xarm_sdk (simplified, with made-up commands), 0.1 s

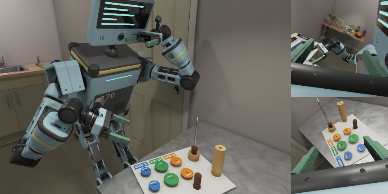R 452 -192 228, 55 70 -46, 77 -64 -7, 106. L 303 11 533, 15 -98 -14, -98 -17 13, 110. Base. Camera 915 -541 580, -67 65 -35, 70 71 -1
right.set_servo_cartesian([452.4, -191.9, 227.8, -171.4, -62.5, 42.4])
right.set_gripper_position(818)
left.set_servo_cartesian([302.9, 11.3, 532.5, 138.1, -79.0, -38.8])
left.set_gripper_position(850)
base.move(0.0, 0.0, 0.0)

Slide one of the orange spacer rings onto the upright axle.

right.set_servo_cartesian([469.2, -153.8, 196.1, -173.5, -60.8, 43.8])
right.set_gripper_position(508)
left.set_servo_cartesian([302.8, 11.3, 532.5, 138.0, -79.1, -38.8])
